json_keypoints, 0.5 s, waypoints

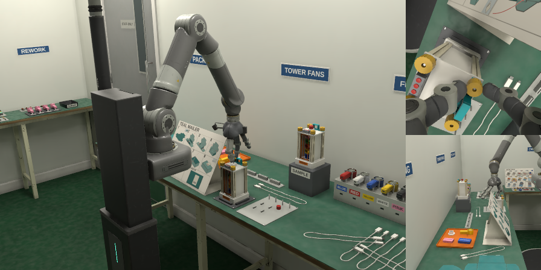R 499 55 196, 0 0 -100, 90 43 0, 20, tips 0 -21 176, 30 124 158, 0 22 178, -30 124 157. Base. Camera -709 -1259 881, 59 75 -31, 78 -63 -4
{"arm": {"points": [498.8, 54.8, 316.5, 481.2, 46.2, 196.5, 517.0, 63.3, 196.5], "thumb": [0.0, -20.7, 176.3], "index": [30.3, 124.1, 157.6], "middle": [0.0, 22.2, 178.2], "ring": [-30.3, 124.3, 157.4]}, "base": [0.0, 0.0, 0.000]}

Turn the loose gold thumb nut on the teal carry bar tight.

{"arm": {"points": [499.2, 55.5, 316.2, 490.2, 51.1, 196.2, 508.8, 59.8, 196.2], "thumb": [0.0, 1.6, 165.8], "index": [30.3, 111.8, 167.3], "middle": [0.0, -13.7, 161.8], "ring": [-30.3, 111.8, 167.2]}, "base": [-0.2, 0.0, 0.000]}
